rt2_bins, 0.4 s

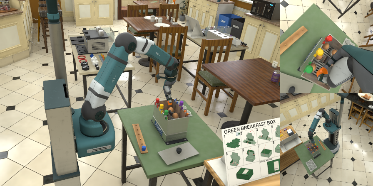R 532 135 266, 0 -56 -83, 19 81 -55, 8, tips 15 30 124, 15 61 125, 7 44 63. Base. Camera -90 -942 1033, 32 80 -51, 94 -34 5

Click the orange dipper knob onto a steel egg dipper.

0 156 122 136 159 108 39 255 128 128 128 128 128 128 128 128 128 128 128 128
